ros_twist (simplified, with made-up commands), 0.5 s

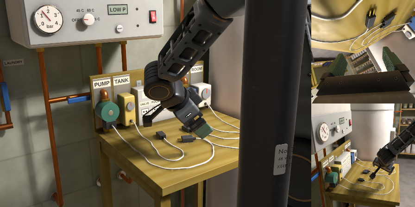R 420 73 93, 35 -63 -70, 93 12 35, 94. Camera -315 355 383, 93 -21 -30, -23 -97 -3

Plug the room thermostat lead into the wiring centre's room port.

twist: {linear: {x: 0.062, y: -0.009, z: -0.008}, angular: {x: 0.54, y: -0.20, z: -0.39}}
gripper: {position: 0.094}
